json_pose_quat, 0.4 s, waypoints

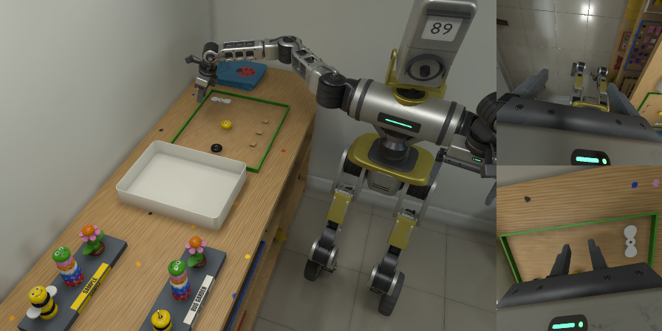R -11 -768 110, 6 -25 -97, -97 -24 0, 33. L 358 186 400, 0 0 -100, 0 -100 0, 110. Base. Camera 1142 81 1069, -64 -35 -69, -48 87 1
{"right": {"position": [-0.011, -0.768, 0.110], "rotation": [0.080, 0.780, -0.612, 0.102], "gripper": 0.033}, "left": {"position": [0.358, 0.186, 0.400], "rotation": [0.000, -1.000, 0.000, 0.000], "gripper": 0.110}, "base": [0.000, 0.000, 0.000]}

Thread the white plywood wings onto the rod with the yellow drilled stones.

{"base": [-0.079, 0.001, -0.030]}
